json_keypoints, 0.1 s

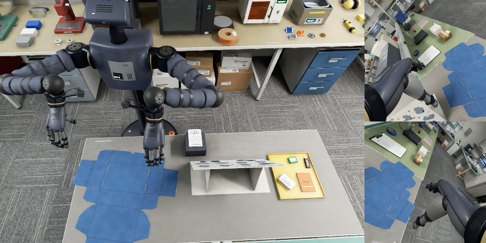R 485 -155 376, 0 0 -100, 100 0 0, 96, tips 15 -12 123, 21 106 124, 4 106 125, -13 107 122, -28 104 102. L 558 217 415, 0 0 -100, -100 0 0, 96, tips 15 12 123, 21 -106 124, 4 -104 126, -12 -106 122, -28 -104 102. Base. Camera 934 361 1186, -56 -4 -83, -7 100 0
{"right": {"points": [485.1, -155.2, 495.5, 427.0, -155.1, 375.6, 543.0, -155.2, 375.5], "thumb": [14.9, -12.0, 123.1], "index": [21.1, 105.6, 124.2], "middle": [3.9, 106.3, 125.3], "ring": [-12.5, 106.7, 121.6], "little": [-28.1, 104.4, 102.2]}, "left": {"points": [558.1, 217.0, 535.1, 500.1, 217.0, 415.1, 616.1, 216.9, 415.1], "thumb": [15.1, 12.0, 123.1], "index": [20.7, -105.7, 124.2], "middle": [4.0, -104.0, 125.6], "ring": [-12.5, -105.5, 121.8], "little": [-28.1, -104.1, 102.4]}, "base": [0.0, 0.0, 0.000]}

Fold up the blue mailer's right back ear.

{"right": {"points": [485.1, -155.0, 495.6, 427.0, -154.9, 375.6, 543.0, -155.0, 375.6]}, "left": {"points": [558.1, 217.2, 535.0, 510.6, 217.1, 415.0, 605.5, 217.1, 415.0], "index": [15.7, -105.7, 124.2], "middle": [5.0, -45.0, 89.6], "ring": [-11.5, -44.6, 95.8], "little": [-23.1, -55.1, 102.4]}}
